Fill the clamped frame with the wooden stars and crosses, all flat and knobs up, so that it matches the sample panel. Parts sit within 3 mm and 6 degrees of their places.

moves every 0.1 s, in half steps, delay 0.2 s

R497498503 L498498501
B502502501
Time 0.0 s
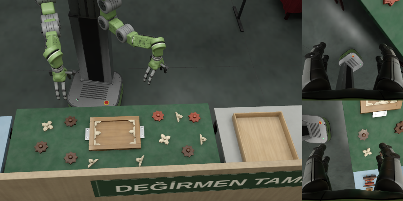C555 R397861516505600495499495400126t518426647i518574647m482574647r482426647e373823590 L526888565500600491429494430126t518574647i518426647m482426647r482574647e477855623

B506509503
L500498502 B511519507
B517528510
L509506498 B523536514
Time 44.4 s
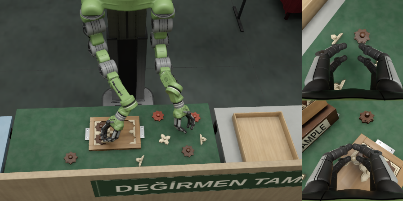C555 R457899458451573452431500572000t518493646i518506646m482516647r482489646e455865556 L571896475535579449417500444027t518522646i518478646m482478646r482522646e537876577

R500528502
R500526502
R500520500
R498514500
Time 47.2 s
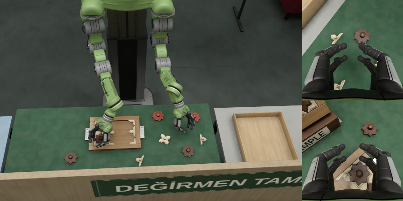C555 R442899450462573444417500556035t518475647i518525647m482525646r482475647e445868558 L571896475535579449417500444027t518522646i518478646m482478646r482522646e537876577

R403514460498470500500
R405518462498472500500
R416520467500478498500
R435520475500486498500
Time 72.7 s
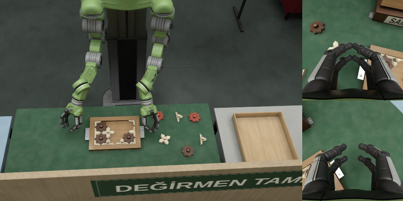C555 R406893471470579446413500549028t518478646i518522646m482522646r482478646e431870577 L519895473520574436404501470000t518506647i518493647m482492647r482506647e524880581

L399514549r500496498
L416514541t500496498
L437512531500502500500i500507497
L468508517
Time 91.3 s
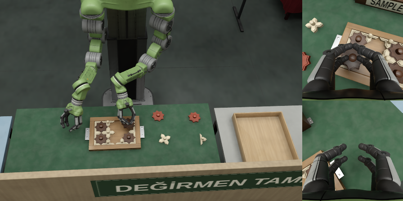C555 R406893471470579446413500549028t518478646i518522646m482522646r482478646e431870577 L488900486524574438406500465000t518506646i518493646m482483647r482519647e514880584

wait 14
L502512504
L502526504500502502500
L502530504
L500522502
L502516502
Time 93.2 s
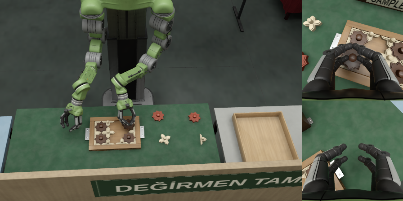C555 R406893471470579446413500549028t518478646i518522646m482522646r482478646e431870577 L488903486523575438406500465000t518506646i518493646m482483647r482519647e515882585

L502512502498502500500
L502510504
L502508504
L502504502
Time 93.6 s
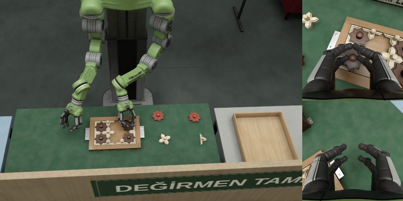C555 R406893471470579446413500549028t518478646i518522646m482522646r482478646e431870577 L488907486522574437406499466000t518506646i518493646m482483647r482519647e516883586

hold
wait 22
Lt500500499i500501499m500504498r500496498
Lt500507500i500494500m500500499r500499499
Lt500513501i500487501m500496500r500502500
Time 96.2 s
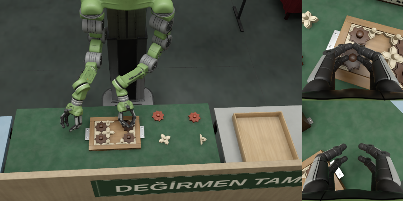C555 R406893471470579446413500549028t518478646i518522646m482522646r482478646e431870577 L488908486522574437406499466000t518506646i518493646m482483647r482519647e516884587

Lt500514501i500486501m500495500r500503500
hold
hold
hold
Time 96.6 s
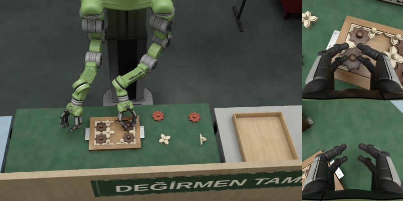C555 R406893471470579446413500549028t518478646i518522646m482522646r482478646e431870577 L488908486522574437406499466023t518520646i518481646m482479646r482521646e516884587

hold
L500490502
L502476502
L516462496
L539458488500502500500
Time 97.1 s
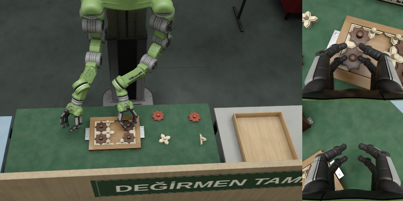C555 R406893471470579446413500549028t518478646i518522646m482522646r482478646e431870577 L488907486522574437406499466028t518522646i518478646m482478646r482522646e516884587

L566464477502504500500
L591476468502504500500
L603488463500504500500
L606498461500504500500
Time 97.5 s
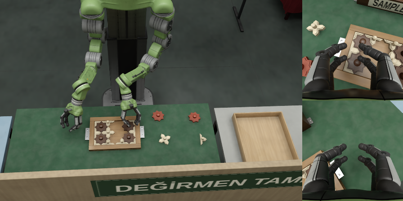C555 R406893471470579446413500549028t518478646i518522646m482522646r482478646e431870577 L495900483521575437405499468028t518522646i518478646m482478646r482522646e518882585

L604504461500506500500
L605508463
L603514463500504498500
L601518463
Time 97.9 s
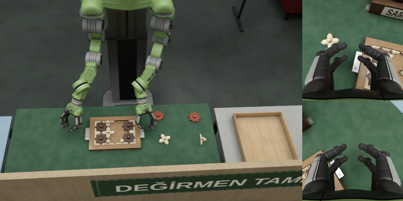C555 R406893471470579446413500549028t518478646i518522646m482522646r482478646e431870577 L517899475519575437404499471028t518522646i518478646m482478646r482522646e524882583

L587520469498502500500
L568522477498502500500
L541516488
hold
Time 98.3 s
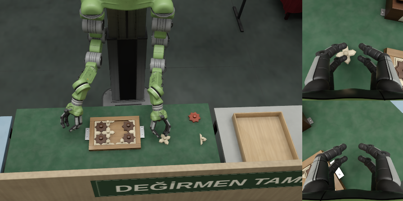C555 R406893471470579446413500549028t518478646i518522646m482522646r482478646e431870577 L537903468517575437404500473028t518522646i518478646m482478646r482522646e530882580

L502500502
hold
hold
hold
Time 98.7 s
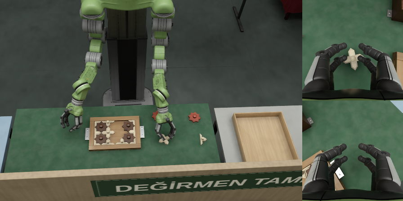C555 R406893471470579446413500549028t518478646i518522646m482522646r482478646e431870577 L542905466517575436403500474028t518522646i518478646m482478646r482522646e532883579

hold
hold
L498498502
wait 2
L500502502
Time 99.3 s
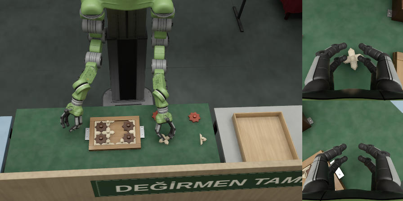C555 R406893471470579446413500549028t518478646i518522646m482522646r482478646e431870577 L542905466517575436403500474028t518522646i518478646m482478646r482522646e532883579

L500512502t500496500i500505500m500504500r500496500
L500522502
L500522502t500496500i500505500m500504500r500496500
L500514502t500496500i500505500m500504500r500496500
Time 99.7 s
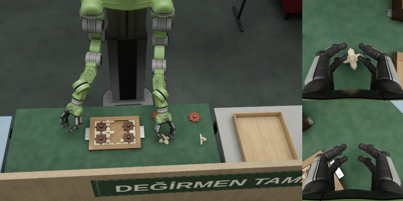C555 R406893471470579446413500549028t518478646i518522646m482522646r482478646e431870577 L542906466517575436404500474026t518521646i518479646m482478646r482521646e532883580

L500508502t500496500i500505500m500504500r500496500
Lt500496500i500505500m500504500r500496500
Lt500496500i500505500m500504500r500496500
Lt500496500i500505500m500499500r500501500
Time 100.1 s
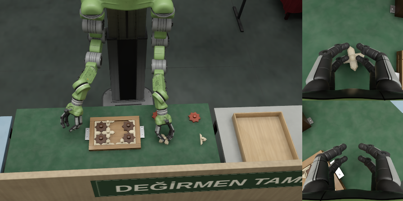C555 R406893471470579446413500549028t518478646i518522646m482522646r482478646e431870577 L542910466517575436404500474014t518515646i518485647m482484646r482516646e532884580

Lt500496500i500505500m500499500r500501500
Lt500496500i500505500
Lt500496500i500505500
Lt500496500
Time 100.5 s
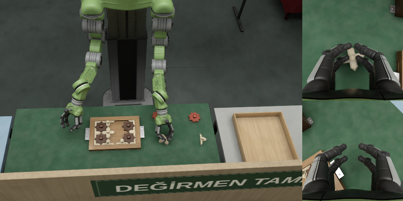C555 R406893471470579446413500549028t518478646i518522646m482522646r482478646e431870577 L542910466517575436403500474003t518510646i518491647m482484647r482516647e532884580

Lt500499500i500502499m500502500r500498500
L500498502t500496498i500507496m500508497r500492497
L500490502t500498498i500505497m500506498r500494498
L498480502t500497498i500506497m500506498r500494498
L488460503500502500500t500497499i500505498
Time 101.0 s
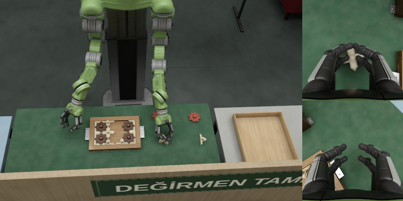C555 R406893471470579446413500549028t518478646i518522646m482522646r482478646e431870577 L542910466517575436403500474000t518507647i518494647m482485647r482515647e532884580

L471448507500508500500
L441446510500514500500
L413456515500520500500
L399468519500522500500
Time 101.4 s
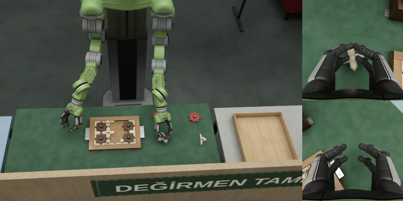C555 R406893471470579446413500549028t518478646i518522646m482522646r482478646e431870577 L539903467516575436403500476000t518507646i518495646m482485646r482515646e531882579

L395482519500524500500
L393492519500524500500
L393496519500522502500
L393500519500522502500
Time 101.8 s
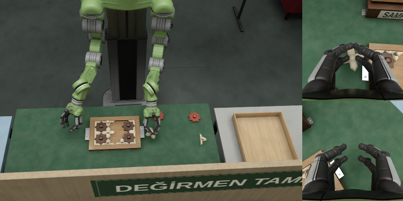C555 R406893471470579446413500549028t518478646i518522646m482522646r482478646e431870577 L519896469506575434400500491000t518507646i518495646m482485646r482515646e527881580

L393504519500522502500
L395508519500520500500
L399512519500516500500
L419514515500512500500
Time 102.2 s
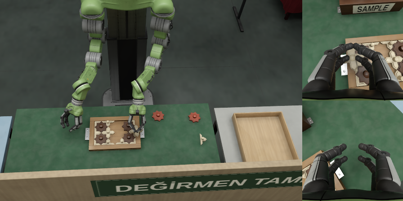C555 R406893471470579446413500549028t518478646i518522646m482522646r482478646e431870577 L497896472496575434400500506000t518507646i518495646m482485646r482515646e522881581

L441512512500508502500t500498498i500504498
L469506509
L490502505
hold
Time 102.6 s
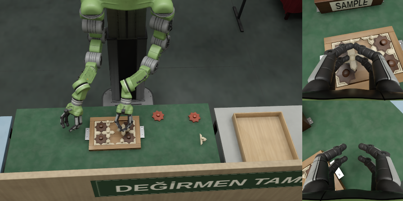C555 R406893471470579446413500549028t518478646i518522646m482522646r482478646e431870577 L480899475491575435401501515000t518507646i518495646m482485646r482515646e517881580

hold
hold
hold
hold
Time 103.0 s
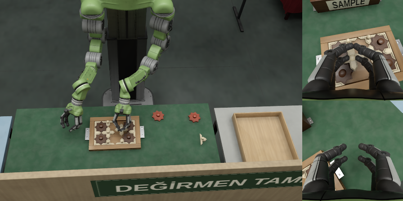C555 R406893471470579446413500549028t518478646i518522646m482522646r482478646e431870577 L477900475490575435401500516000t518508646i518495646m482485646r482515646e516881580

L502496502
Lt500498499
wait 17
L502514502
L500528502500498500500
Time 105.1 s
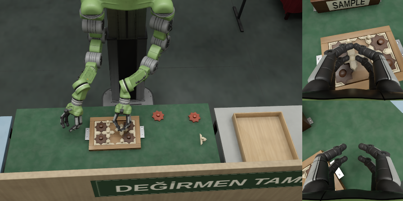C555 R406893471470579446413500549028t518478646i518522646m482522646r482478646e431870577 L477899475490575435401500516000t518508646i518495646m482485646r482515646e516881580

L500532504
L500522502
L502516502
L504512502
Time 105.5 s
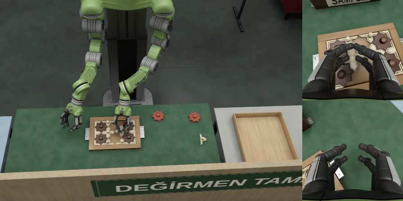C555 R406893471470579446413500549028t518478646i518522646m482522646r482478646e431870577 L477905475490575435401500515000t518508646i518495646m482485646r482515646e517882581

L504512504500502500500
L502508504
hold
L500500502
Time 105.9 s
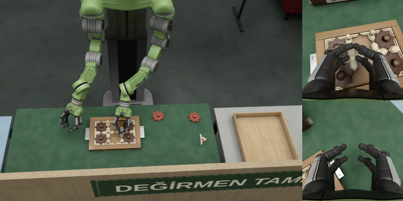C555 R406893471470579446413500549028t518478646i518522646m482522646r482478646e431870577 L478908475490575435401500516000t518508646i518495646m482485646r482515646e517883582

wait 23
Li500503499
Lt500502500i500497500m500502499r500498499
Lt500510501i500488501m500497500r500503500
Lt500513501i500483501m500494500r500506500
Lt500511501r500507501
Lm500494501r500506501
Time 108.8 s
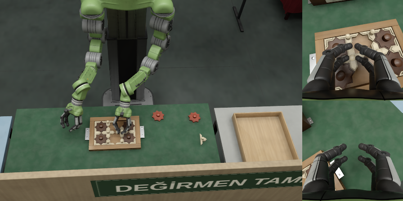C555 R406893471470579446413500549028t518478646i518522646m482522646r482478646e431870577 L477908475490575435401500516009t518514646i518489646m482484646r482516646e517883582

Li500497500r500505501
Lm500496501r500505501
L502496500t500499500i500501500
L502484500
L506470499500498500500m500499501
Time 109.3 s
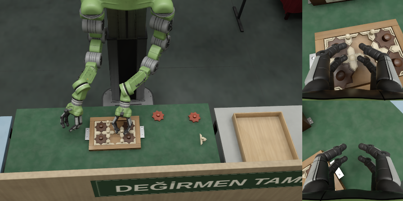C555 R406893471470579446413500549028t518478646i518522646m482522646r482478646e431870577 L477908475490575435401500516028t518522647i518478647m482479646r482521646e517883582

L526458499500490500500m500502500r500499500
L552456499498480500500r500498500
L578464496498472500500
L594474494500466500500
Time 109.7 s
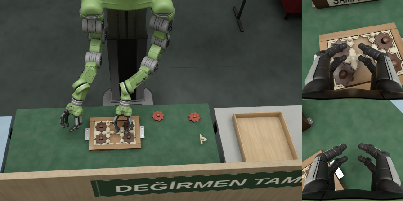C555 R406893471470579446413500549028t518478646i518522646m482522646r482478646e431870577 L480903475492575435401500513026t518521647i518479647m482477647r482524647e517882581

L602484493502462500500
L604488493500460500500
L606492493500460498500
L606494493500462498500
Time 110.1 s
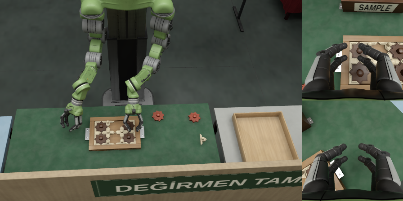C555 R406893471470579446413500549028t518478646i518522646m482522646r482478646e431870577 L498897474506575434400499491026t518521647i518479647m482478647r482522647e520881581

L606496493500462498500
L608498493500462500500
L608500493500462500500
L608500493500462498500
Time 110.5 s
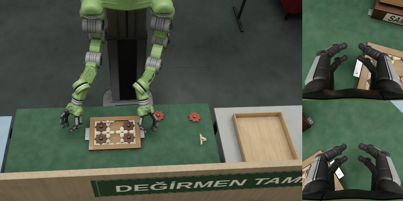C555 R406893471470579446413500549028t518478646i518522646m482522646r482478646e431870577 L520896473523575438407500464026t518521647i518479647m482478647r482522647e524880579

L606504493500464498500
L606504493500464498500
L608506495500464500500
L606506495500466500500
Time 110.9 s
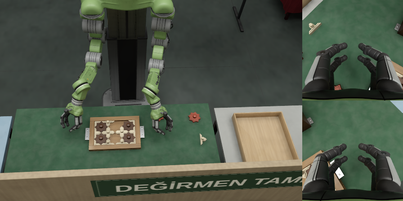C555 R406893471470579446413500549028t518478646i518522646m482522646r482478646e431870577 L543896471539575447419500441026t518521647i518479647m482478647r482522647e527879576

L606508495500468498500
L606510493500470498500
L606512493500470500500
L606514493500472500500
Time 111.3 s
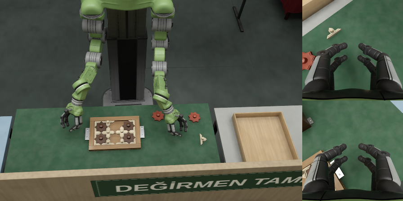C555 R406893471470579446413500549028t518478646i518522646m482522646r482478646e431870577 L565898471550575458436500423026t518521647i518479647m482478647r482522647e532877570

L604516495500476498500
L598520496500480498500
L580520496498488498500
L556516496498494500500
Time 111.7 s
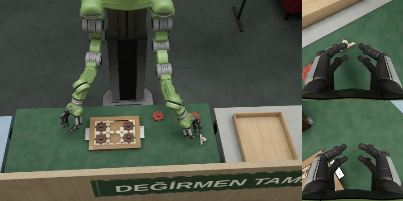C555 R406893471470579446413500549028t518478646i518522646m482522646r482478646e431870577 L588902470558576469453500412026t518521647i518479647m482478647r482522647e539874563

L528508499
L508500501
hold
hold
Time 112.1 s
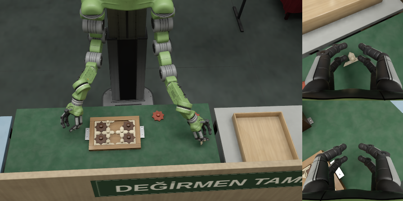C555 R406893471470579446413500549028t518478646i518522646m482522646r482478646e431870577 L601905469560576473459500409026t518521647i518479647m482478647r482522647e544873559

hold
hold
L498498502
L496498502
hold
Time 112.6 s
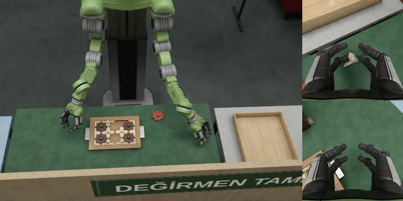C555 R406893471470579446413500549028t518478646i518522646m482522646r482478646e431870577 L600905469560575472458500409026t518521647i518479647m482478647r482522647e544873560

hold
hold
L500512502t500496500i500504500m500504500r500496500
L498522502t500494500i500506500m500506500r500494500
L498524502t500494500i500506500m500506500r500494500
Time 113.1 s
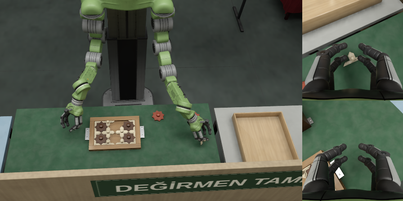C555 R406893471470579446413500549028t518478646i518522646m482522646r482478646e431870577 L600905469560575472458500409026t518521647i518479647m482478647r482522647e544873560

L498514502t500494500i500506500m500506500r500494500
L500508502t500494500i500506500m500506500r500494500
Lt500494500i500506500m500506500r500494500
Lt500494499i500506499m500501499r500499499
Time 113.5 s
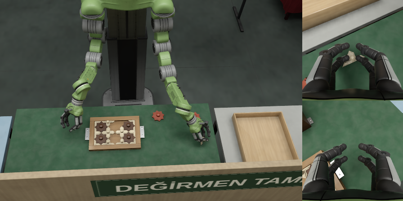C555 R406893471470579446413500549028t518478646i518522646m482522646r482478646e431870577 L600909469560575473458500409013t518514647i518485647m482485647r482516647e544875560

Lt500494500i500506500
L500500502t500499499i500502499m500506498r500494498
Lt500497498i500506497m500512497r500489497
Lt500493496i500512494m500517494r500483494
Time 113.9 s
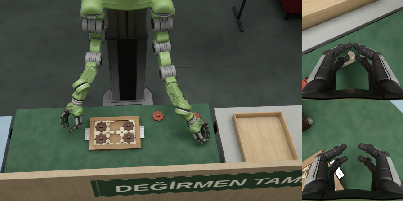C555 R406893471470579446413500549028t518478646i518522646m482522646r482478646e431870577 L600910469560575472458500409000t518507647i518492647m482485647r482515647e544875560

Lt500490495i500515492m500520491r500480491
Lt500497499i500505498m500511496r500489496
L500498502t500499499i500502499m500508497r500492497
L500490502t500500499i500501499
L498480502t500499499
L485462506500506500500i500502499
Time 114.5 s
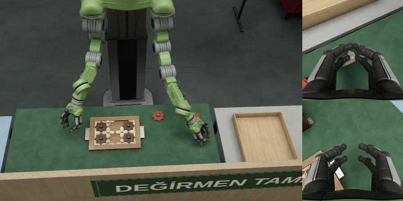C555 R406893471470579446413500549028t518478646i518522646m482522646r482478646e431870577 L600910469560575472458500409000t518507646i518494646m482487648r482514647e544875560

L465450510500516500500t500498500i500503499
L441450514500526500500
L421460518500534500500
L412472521500538500500
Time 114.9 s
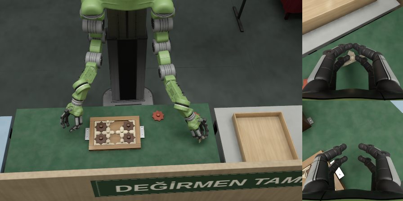C555 R406893471470579446413500549028t518478646i518522646m482522646r482478646e431870577 L595902470557575468452500413000t518507646i518493646m482487648r482514647e543874562

L410480522500538500500
L410486520500538500500
L410488520500538500500
L408490520500538500500
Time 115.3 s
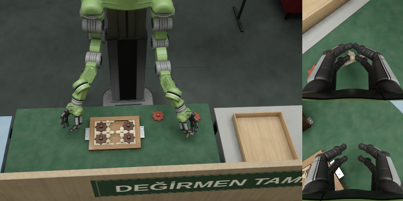C555 R406893471470579446413500549028t518478646i518522646m482522646r482478646e431870577 L577896473548575454430500428000t518507646i518493646m482487648r482514647e538878572

L406492522500538500500
L406494522502540500500
L406498522502540502500
L404498522500538502500
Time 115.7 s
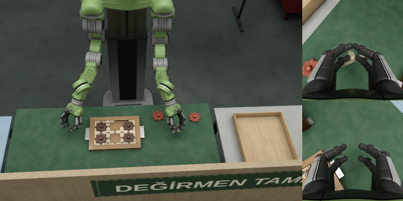C555 R406893471470579446413500549028t518478646i518522646m482522646r482478646e431870577 L557895476534575443414500449000t518507646i518493646m482487648r482514647e533881581

L402500522500538502500
L400500523500540500500
L398500525500540500500
L396502525500540502500
